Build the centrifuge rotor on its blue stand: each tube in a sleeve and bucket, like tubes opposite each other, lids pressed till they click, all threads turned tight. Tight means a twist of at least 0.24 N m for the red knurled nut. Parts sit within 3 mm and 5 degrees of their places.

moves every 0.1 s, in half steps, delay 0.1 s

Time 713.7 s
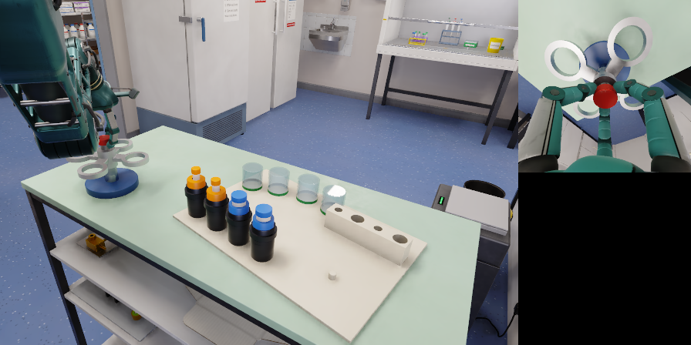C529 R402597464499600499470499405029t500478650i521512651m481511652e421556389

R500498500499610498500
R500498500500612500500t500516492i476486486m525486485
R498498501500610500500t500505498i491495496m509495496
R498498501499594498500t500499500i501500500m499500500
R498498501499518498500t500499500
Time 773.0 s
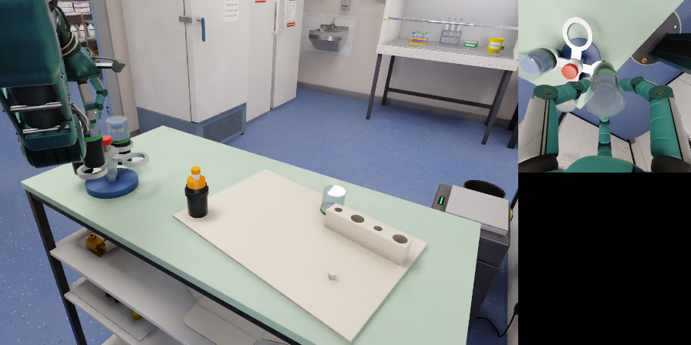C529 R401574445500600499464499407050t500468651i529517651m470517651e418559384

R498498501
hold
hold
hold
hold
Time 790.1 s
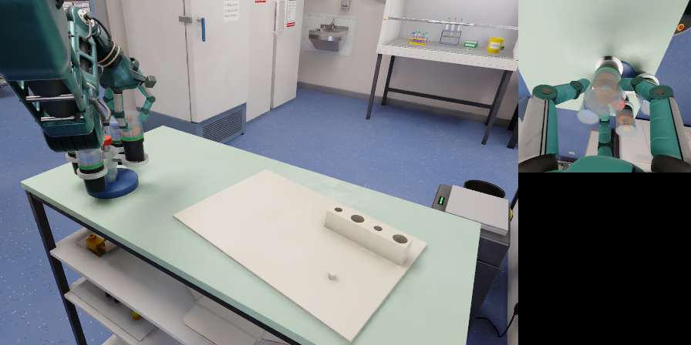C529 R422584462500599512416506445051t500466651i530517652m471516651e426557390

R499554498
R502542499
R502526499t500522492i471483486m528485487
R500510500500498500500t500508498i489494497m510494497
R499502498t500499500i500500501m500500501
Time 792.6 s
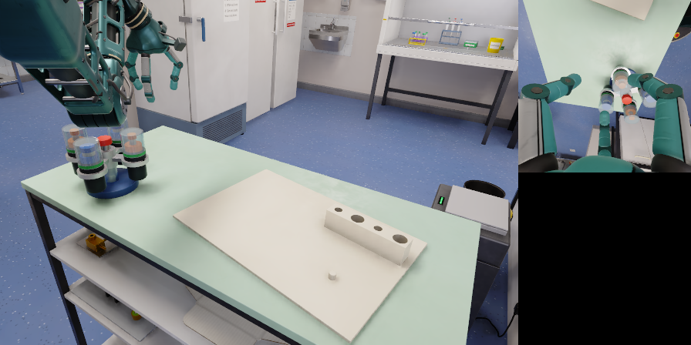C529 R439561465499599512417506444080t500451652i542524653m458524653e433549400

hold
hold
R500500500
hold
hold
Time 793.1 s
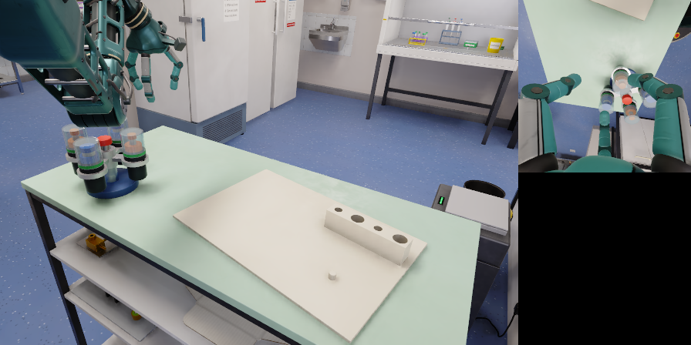C529 R439561465499599512417506444080t500451652i542524653m458524653e433549400

hold
hold
hold
hold
hold
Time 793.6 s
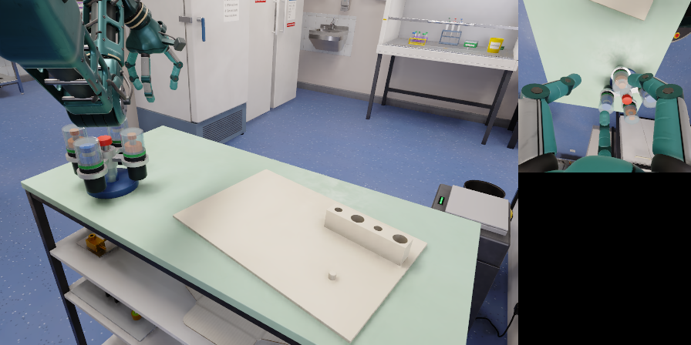C529 R439561465499599512417506444080t500451652i542524653m458524653e433549400

done
